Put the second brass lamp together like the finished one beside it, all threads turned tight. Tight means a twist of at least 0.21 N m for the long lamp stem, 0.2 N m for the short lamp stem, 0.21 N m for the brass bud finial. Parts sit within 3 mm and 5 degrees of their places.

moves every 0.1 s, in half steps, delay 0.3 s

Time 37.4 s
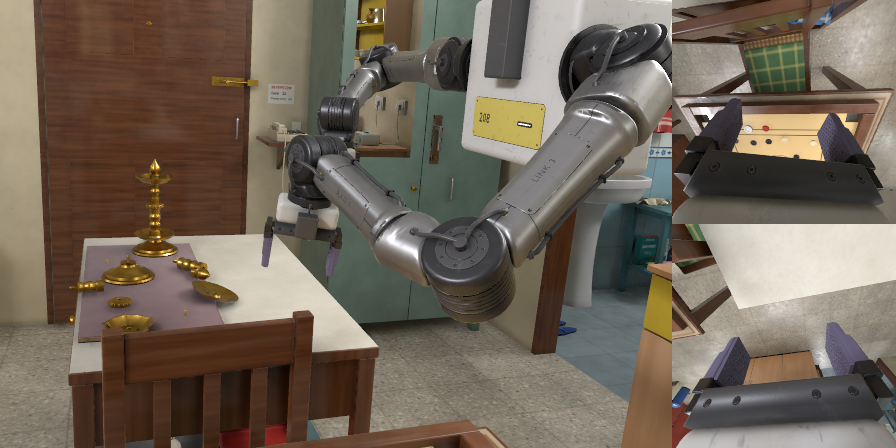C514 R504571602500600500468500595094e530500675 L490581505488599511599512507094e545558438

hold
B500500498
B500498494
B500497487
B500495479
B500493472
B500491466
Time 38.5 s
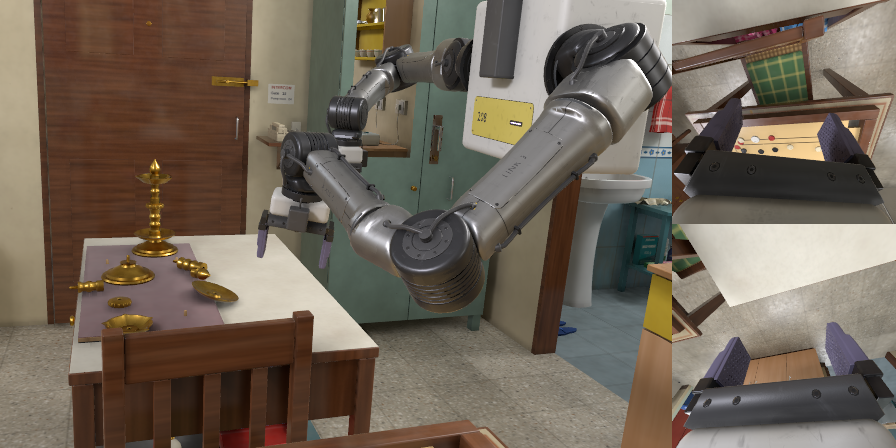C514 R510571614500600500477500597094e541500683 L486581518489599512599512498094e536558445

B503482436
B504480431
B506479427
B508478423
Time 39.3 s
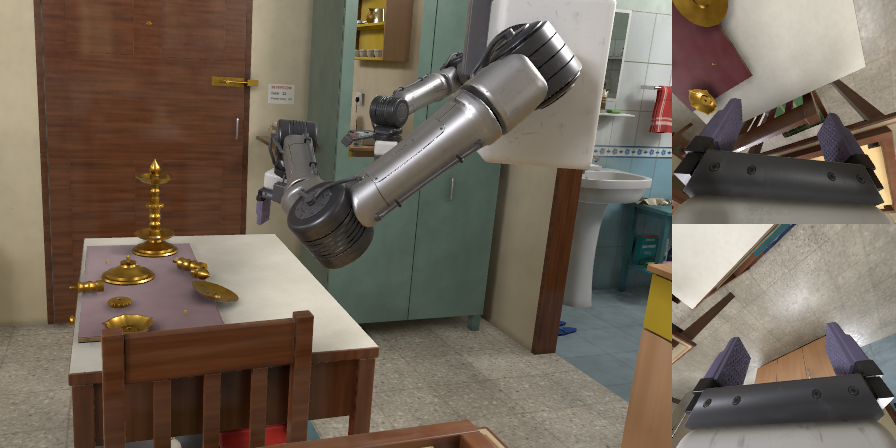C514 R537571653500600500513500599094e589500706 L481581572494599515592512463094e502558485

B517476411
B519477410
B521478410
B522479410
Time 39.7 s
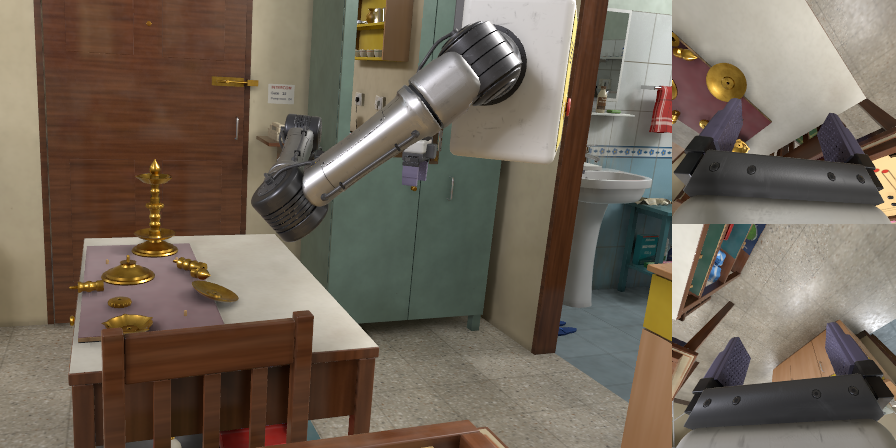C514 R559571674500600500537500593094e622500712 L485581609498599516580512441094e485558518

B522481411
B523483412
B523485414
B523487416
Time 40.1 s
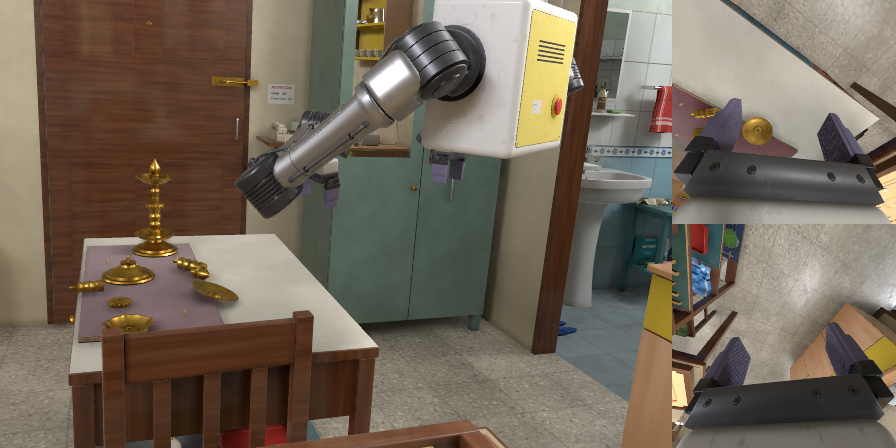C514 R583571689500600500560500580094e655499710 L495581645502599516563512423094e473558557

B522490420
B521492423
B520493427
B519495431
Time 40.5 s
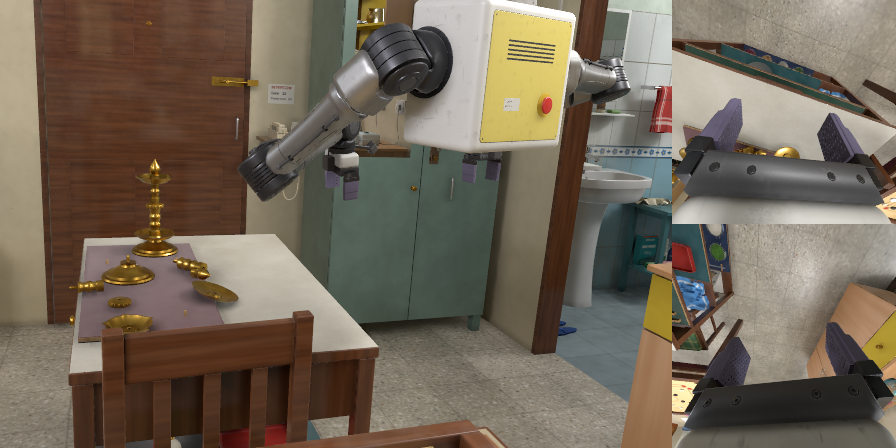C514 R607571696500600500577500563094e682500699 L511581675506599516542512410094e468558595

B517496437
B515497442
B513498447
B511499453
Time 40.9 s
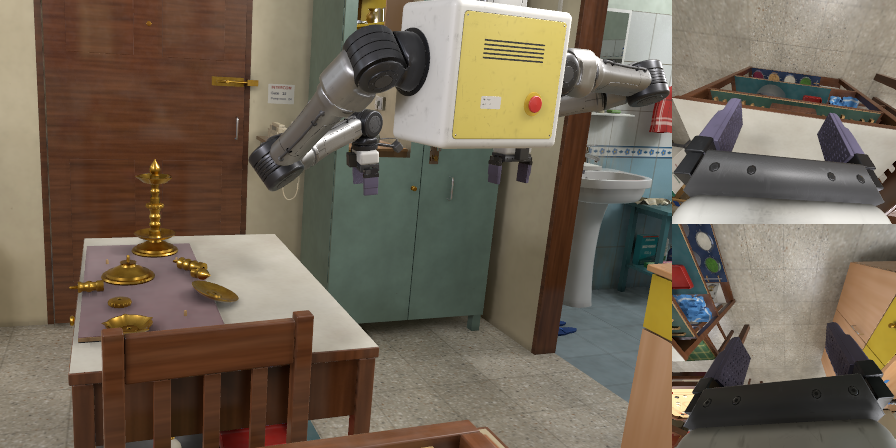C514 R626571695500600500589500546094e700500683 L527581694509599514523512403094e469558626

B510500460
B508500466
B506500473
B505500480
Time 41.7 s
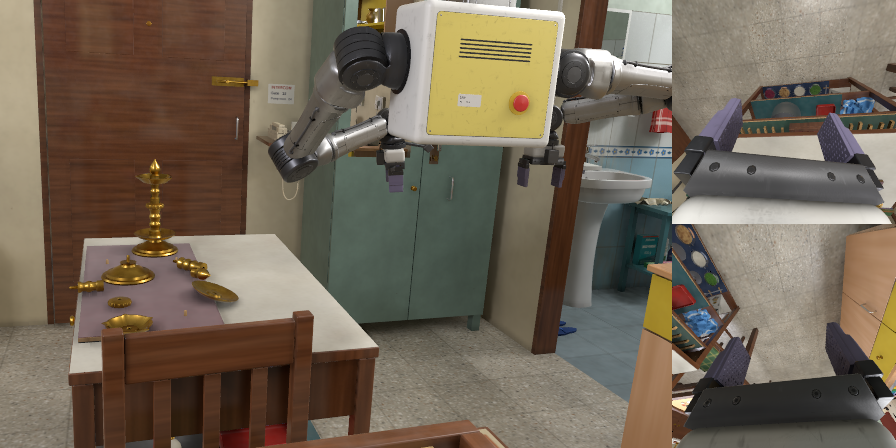C514 R644571689500600500597500526094e715500659 L547581709512599512501512401094e477558658

hold
hold
L490504492498506502460
L478510481496512506460
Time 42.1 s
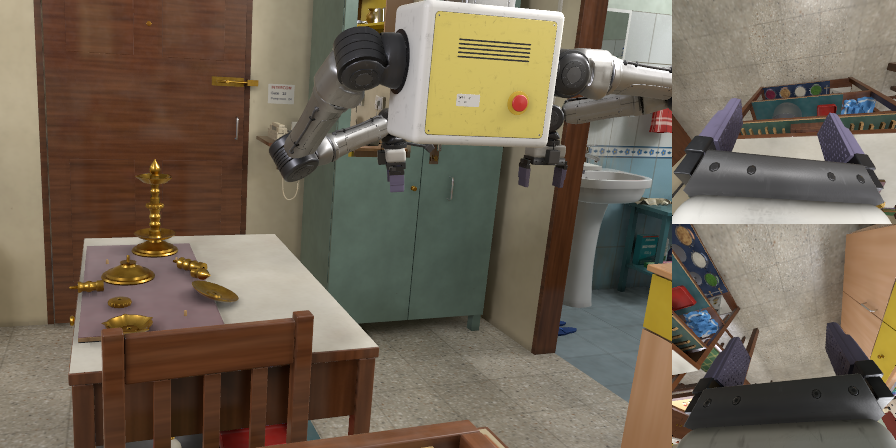C514 R644571689500600500597500525094e715500657 L548581710512599512501512401094e477558660

L457518465494522510460
L441524451490530512500
L424532438486538514460
L414536428484544516500
L408538424482548516500e425478454
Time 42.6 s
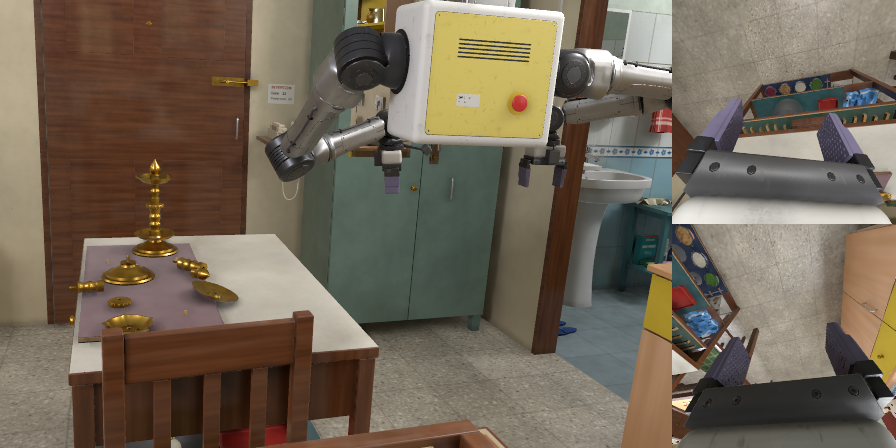C514 R644571689500600500597500525094e715500657 L544583706509599509492509401088e474557658

L408536424480548516500e427472454
L408536426478548515500e431472452
L408538424478548513500
L408538424476548511500
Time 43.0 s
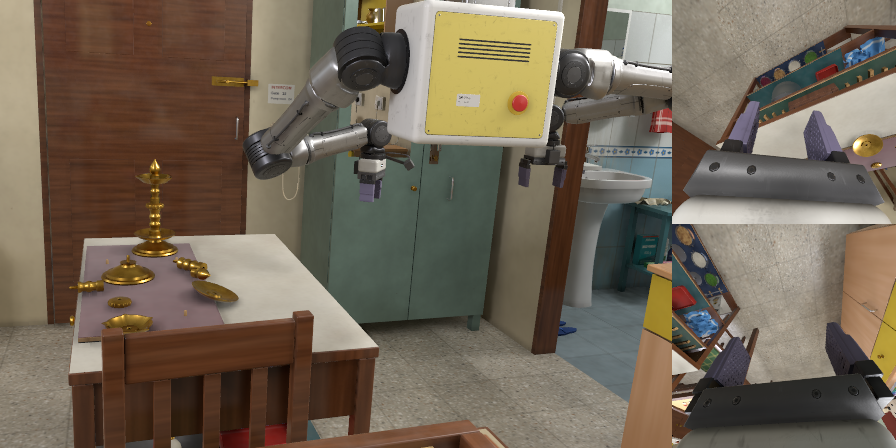C514 R644571689500600500597500525094e715500657 L527590692499600497462497407052e460555649

L408536424474546509500
L410536426474546507500
L408536426472546507500
L408536424472544507500
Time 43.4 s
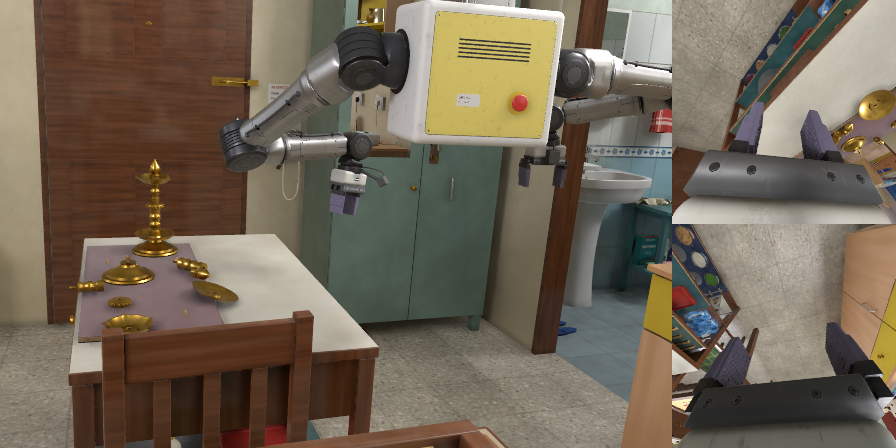C514 R644571689500600500597500525094e715500657 L508598676487598485435480427048e446549638

L408534424470544505500
L410534424468544503500e465466455
L408534426466542501500
L408534426466542499500
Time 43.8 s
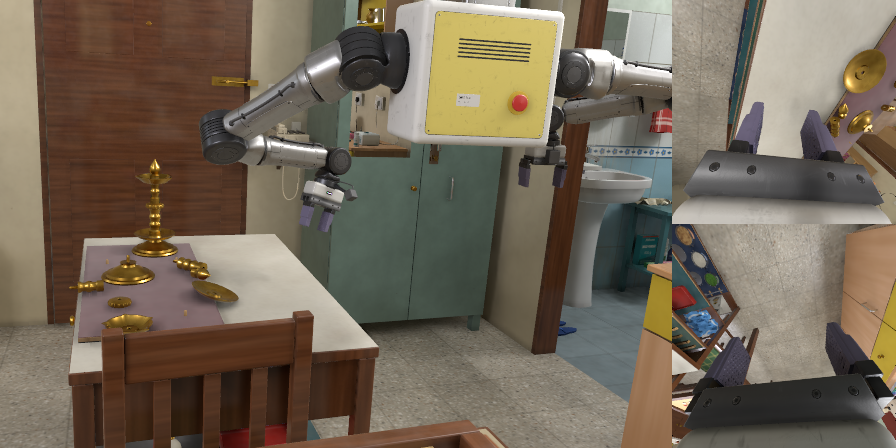C514 R644571689500600500597500525094e715500657 L489605661476593472417465457048e437544626

L410534426466540497500
L410536424464540497500
L410534426462538497500
L410534426462538495500
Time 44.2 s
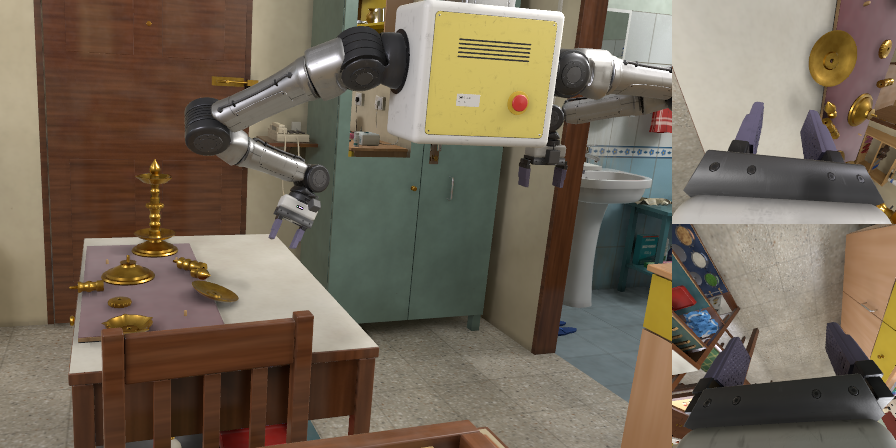C514 R644571689500600500597500525094e715500657 L471612646465585461409459493048e430537617

L412532428462536493500
L418530434464530493500e494490482
L433526444468526495500e496492490
L451518461478518497500
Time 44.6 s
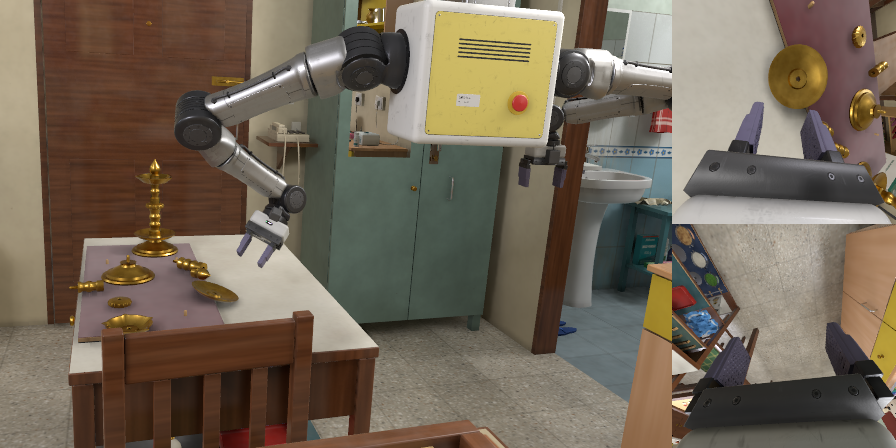C514 R644571689500600500597500525094e715500657 L452619630455575451411465528048e427534609

L471510475486512496500
L486506488
L494502496498502500500
hold
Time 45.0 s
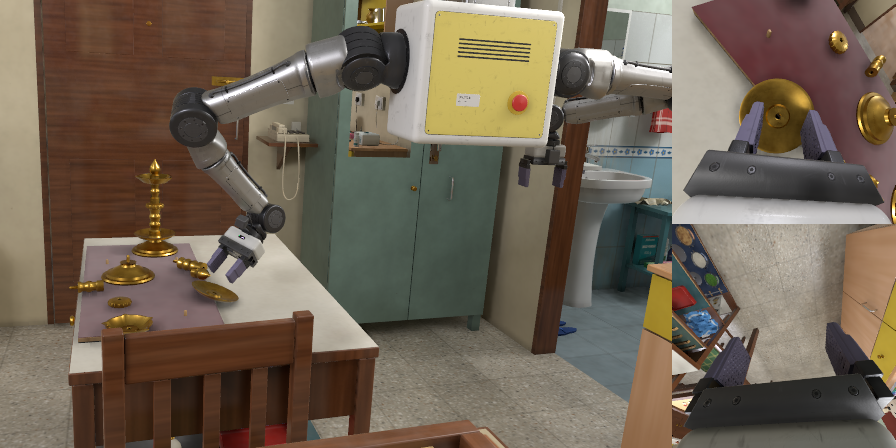C514 R644571689500600500597500525094e715500658 L438625618448565444417477550048e426532606

hold
hold
L500506498
L498512496
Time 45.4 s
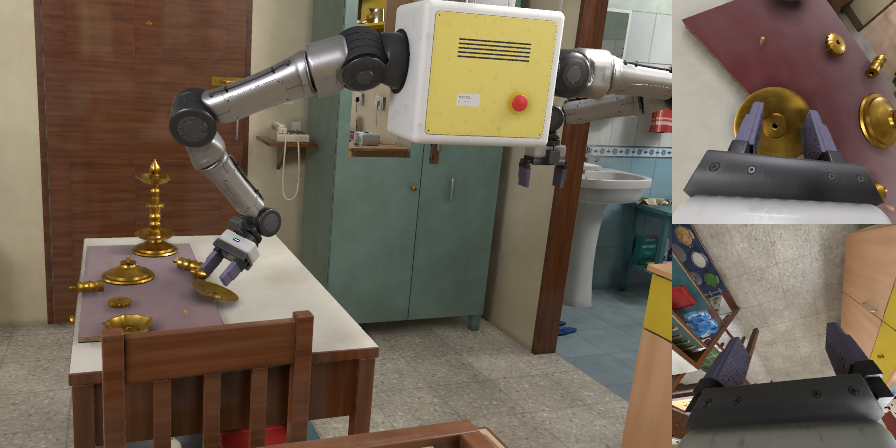C514 R644571689500600500597500525094e715500657 L436625617447563443418479553048e426532605

L498522494
L496526494
L496526494
L494522496498500500500
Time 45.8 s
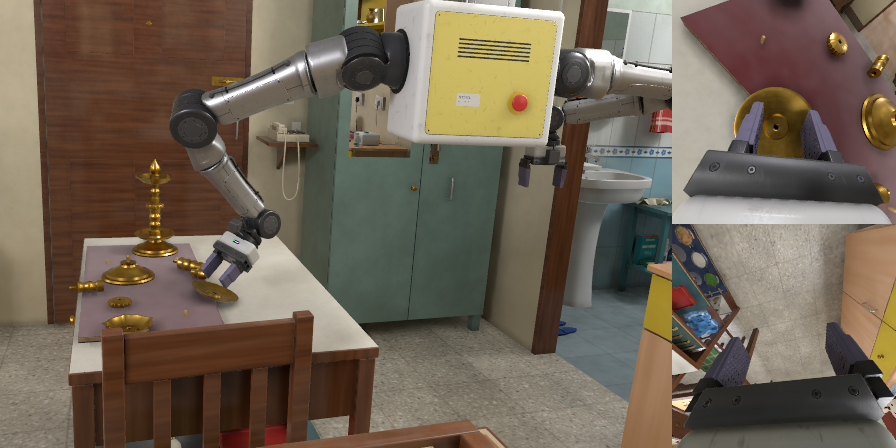C514 R644571689500600500597500525094e715500658 L436627616447563443418479553048e426533605

L496516498
L498510500
hold
L498502500
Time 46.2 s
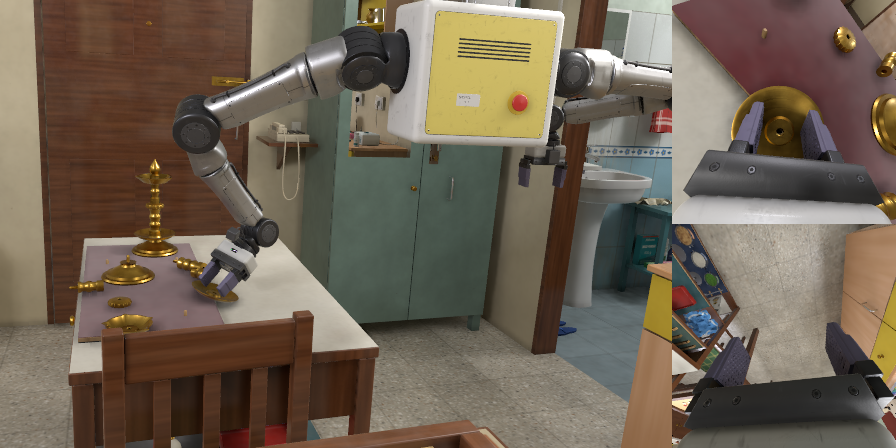C514 R644571689500600500597500525094e715500658 L435632615447563443418479553048e428536606

L498502500500500500460
L498502500500500500460
L498502500500500500460
hold
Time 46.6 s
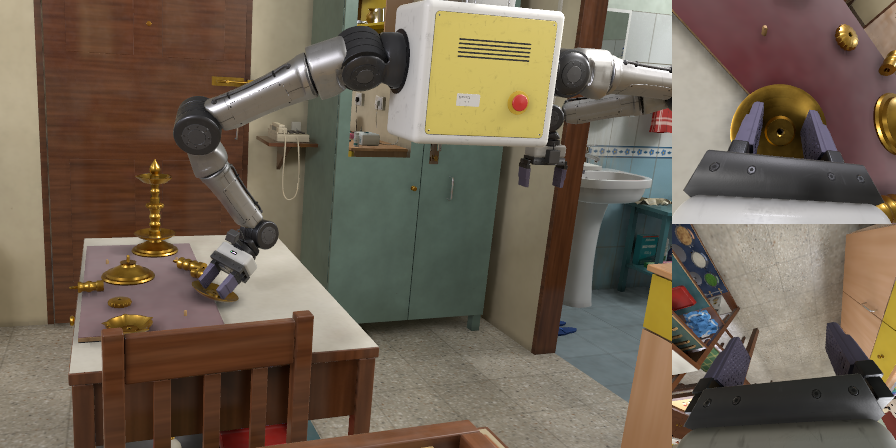C514 R644571689500600500597500525094e715500657 L435633615447563443418480553048e428537607

hold
L500500498500500500460
hold
hold
hold
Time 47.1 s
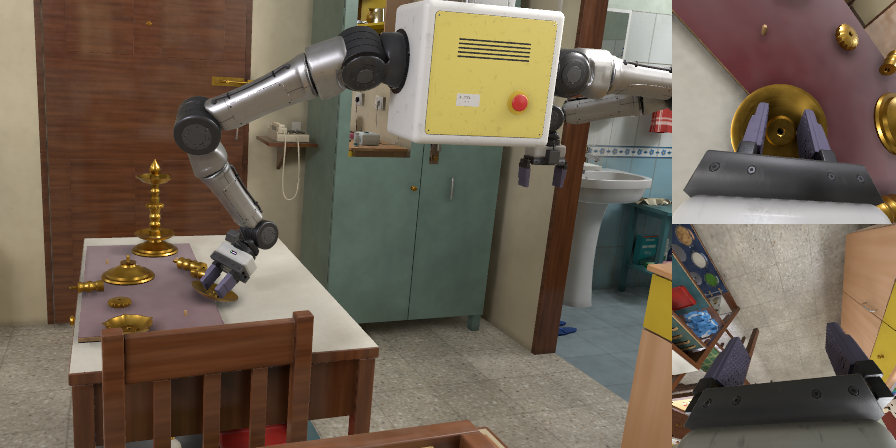C514 R644571689500600500597500525094e715500657 L435633615447563443418480553037e428537607

L500490500
L500478500
L500460500
L500454500
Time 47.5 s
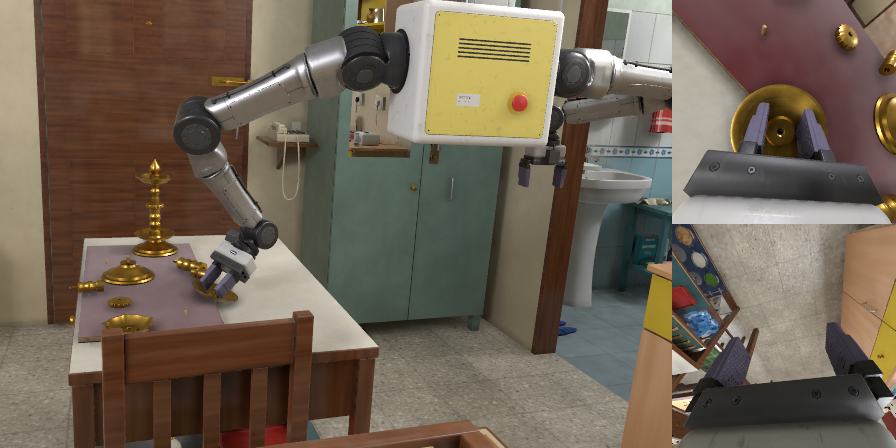C514 R644571689500600500597500525094e715500657 L435633615447563443418480553036e428536606

L498466500
hold
hold
L500500500500500500540
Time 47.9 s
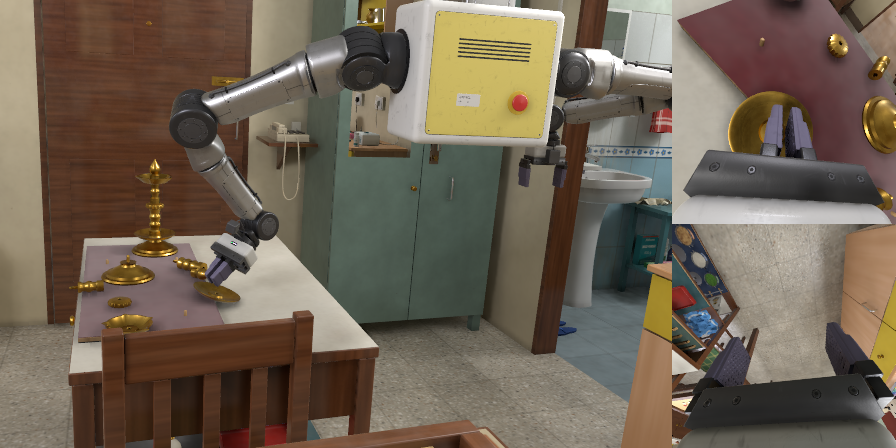C514 R644571689500600500597500525094e715500658 L435626615447563443418479553004e426532604

L500500500500500500540
L500500500500500500540
L500500500500500500540
L500500500500500500540
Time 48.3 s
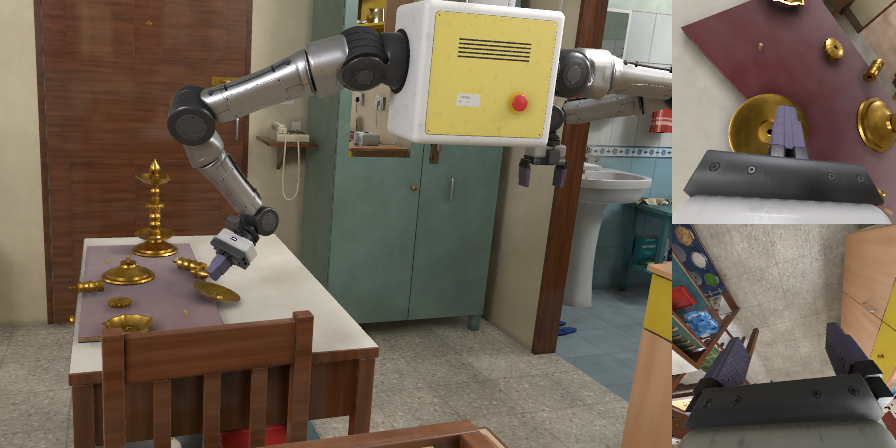C514 R644571689500600500597500525094e715500657 L435624615447563443418480553000e426531603

L500500500500500500540
L500500500500500500534
hold
hold
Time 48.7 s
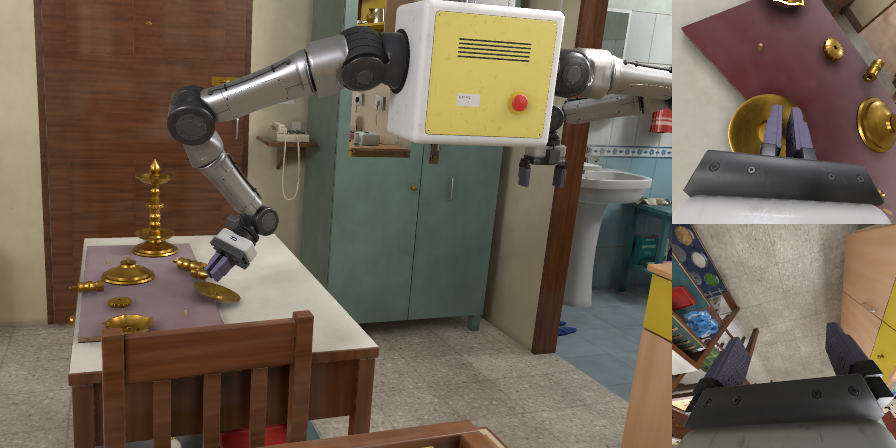C514 R644571689500600500597500525094e715500657 L435624615447563443418480553014e426531603

hold
hold
hold
L502508500
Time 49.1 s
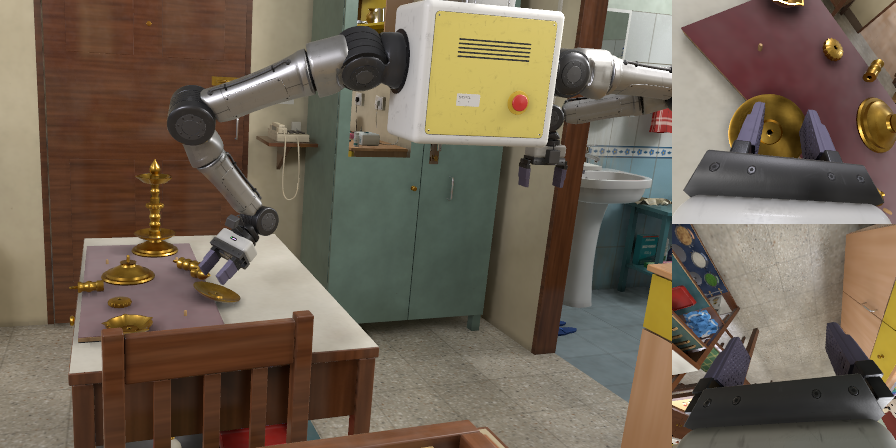C514 R644571689500600500597500525094e715500657 L435624615447563443418480553048e426531603

L504516500500500498500
L508526500
L510532498502500496500
L506534498
L502530498
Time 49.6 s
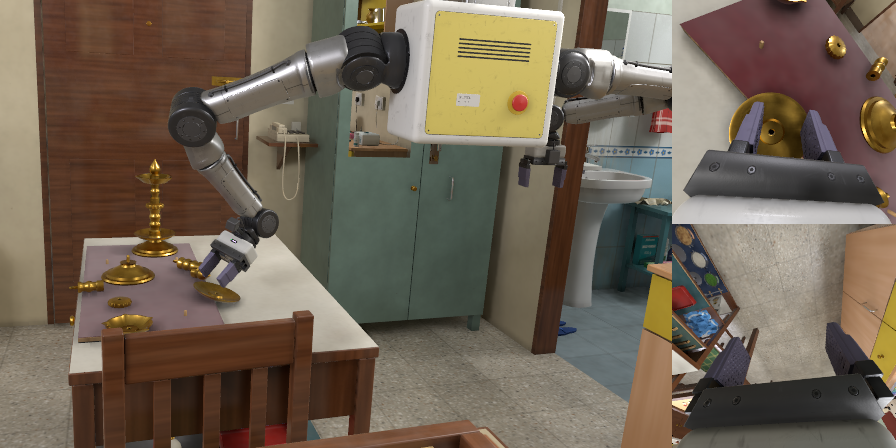C514 R644571689500600500597500525094e715500657 L435626615448563443418480553048e426532604

L498520500
L498512500
hold
L498504500502500500460
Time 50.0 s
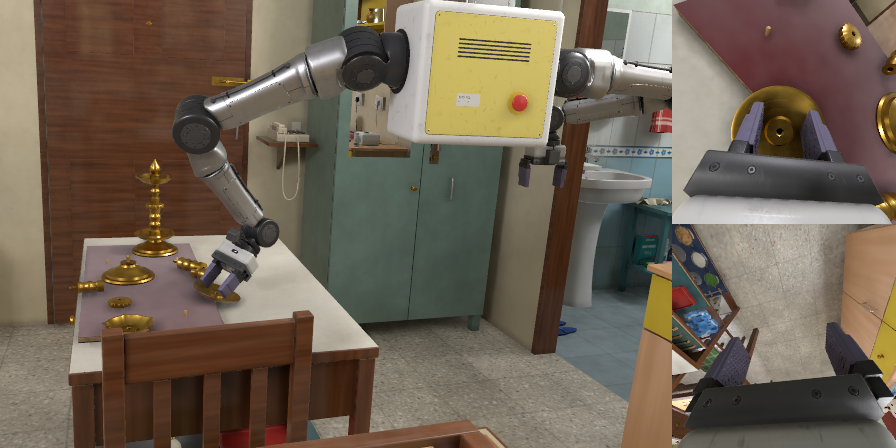C514 R644571689500600500597500525094e715500657 L436633615449565443417481553048e428536605

L498504500500500498460
L498504500500500498460
L498506498500500500460
L500504498500500500463
L500504498500500500500
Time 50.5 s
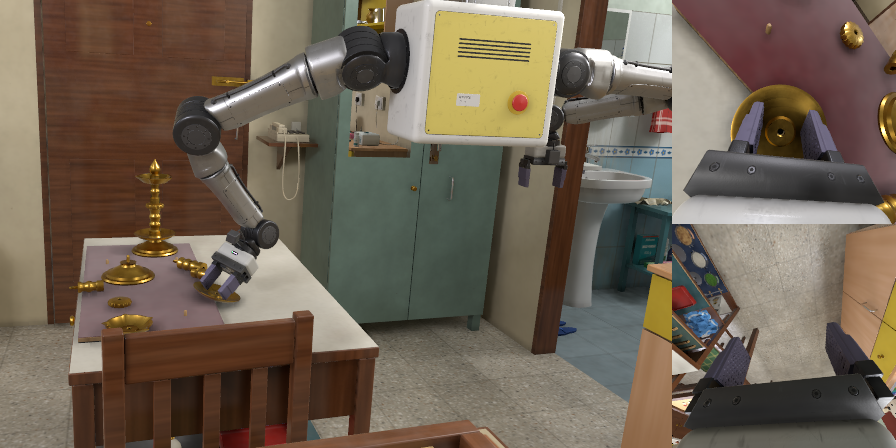C514 R644571689500600500597500525094e715500657 L436633615449565443417481553045e428536606

hold
L500498498
L500490498
L500476498
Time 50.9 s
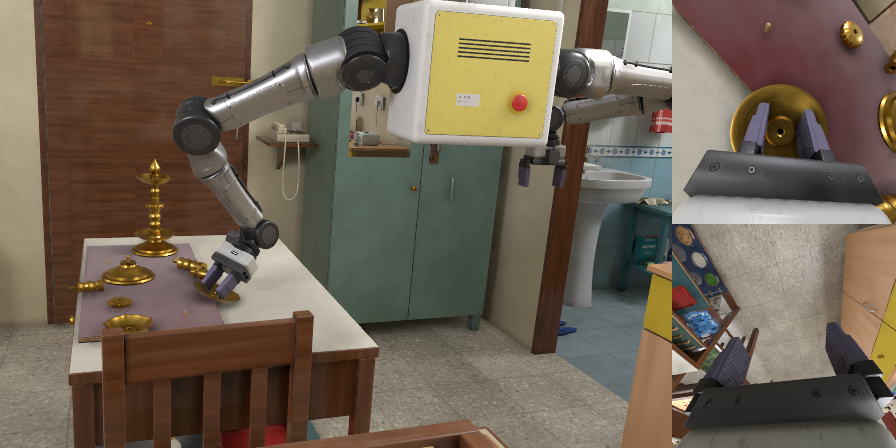C514 R644571689500600500597500525094e715500657 L436633615449565444417481553036e428537606

L498462500
L498456502
L500458502
L500468502
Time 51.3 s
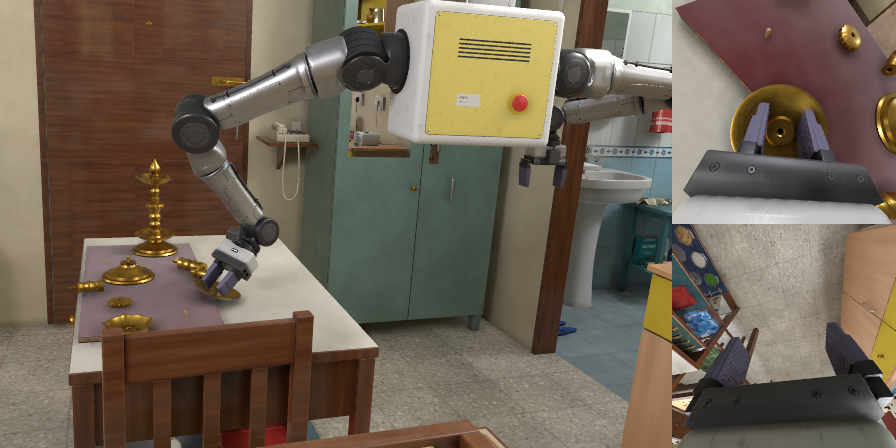C514 R644571689500600500597500525094e715500657 L436631614449565444417481553036e427535605

L500478500
hold
hold
hold
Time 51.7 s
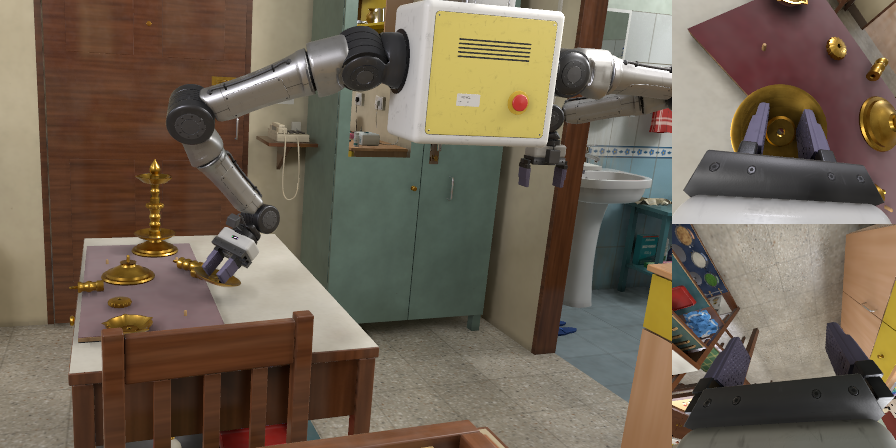C514 R644571689500600500597500525094e715500657 L436623615449565444417481553036e425530602

L486496506500504498500
L470494513500510494500
L445490523502518490500
L423488532502526486500
L403482540502534484500
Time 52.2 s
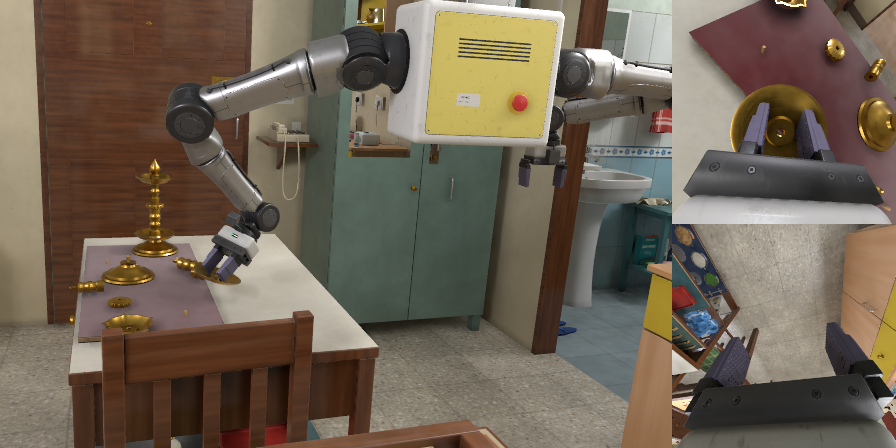C514 R644571689500600500597500525094e715500657 L435623615449565444418482554036e425529601

L389480547500538482500
L383480551500540482500
L383480551502542482500
L383480551502544484500
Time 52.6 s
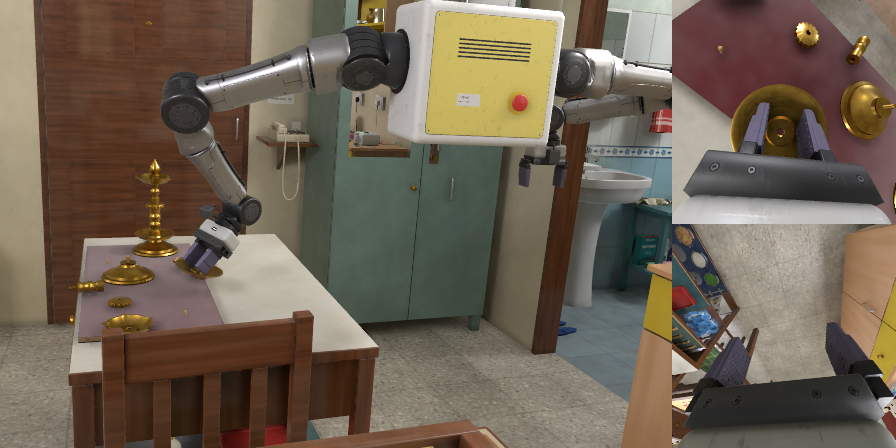C514 R644571689500600500597500525094e715500657 L421621621446570453427488567036e423523598

L385480551500544486500
L391484547500542488500e496486506
L405490544502538490500
L427498534502528494500
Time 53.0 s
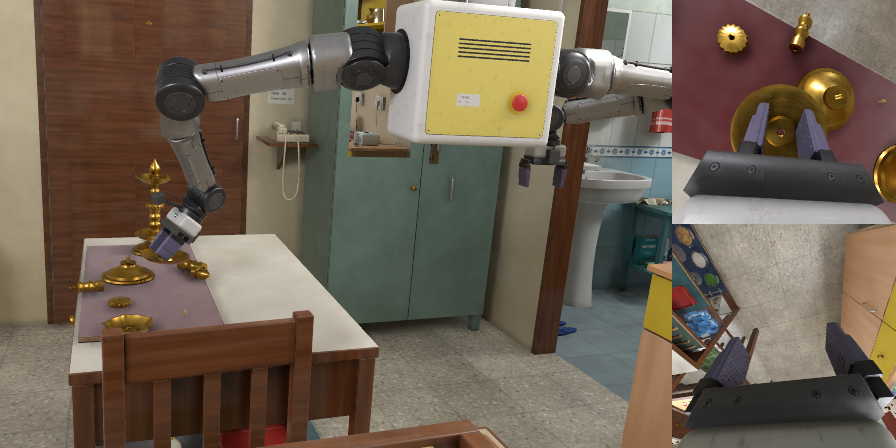C514 R644571689500600500597500525094e715500658 L397617631445577469448497585036e421517595

L451504523500520496500
L474510513
L490510506500504498500
hold
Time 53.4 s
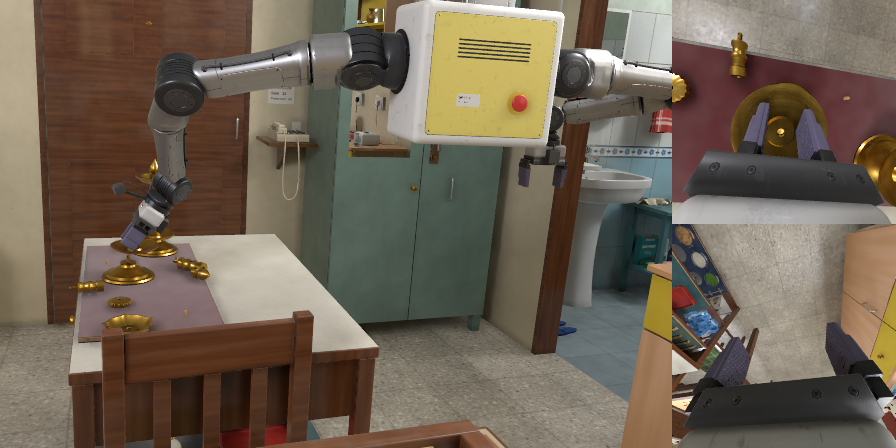C514 R644571689500600500597500525094e715500657 L377615639444581484472499596036e421515596

hold
L500498500
hold
hold
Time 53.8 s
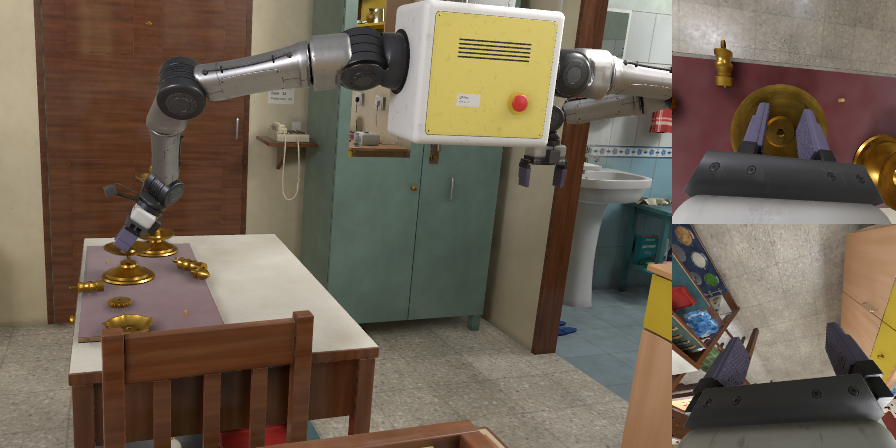C514 R644571689500600500597500525094e715500657 L374617641444582487476500597036e421517598

L500500500
L500502500
L498506502
L498508502
L500510502
L500514500
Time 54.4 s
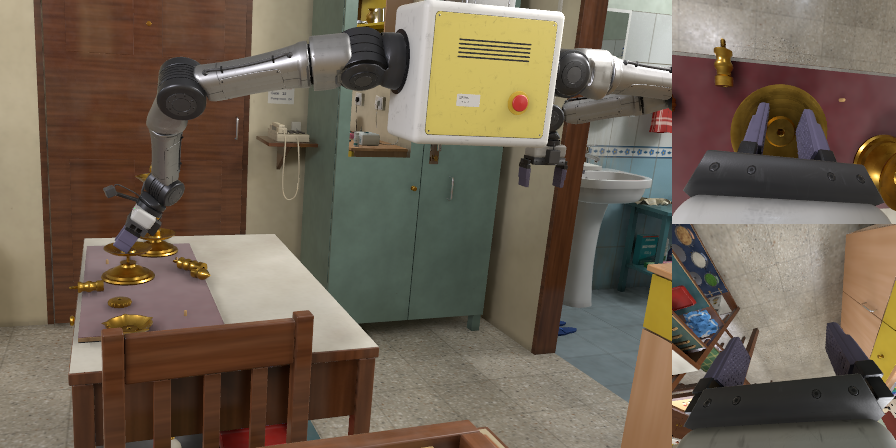C514 R644571689500600500597500525094e715500657 L374618641444582487476500597036e421517599

L500516500
L500518500
L500514500
L500510500
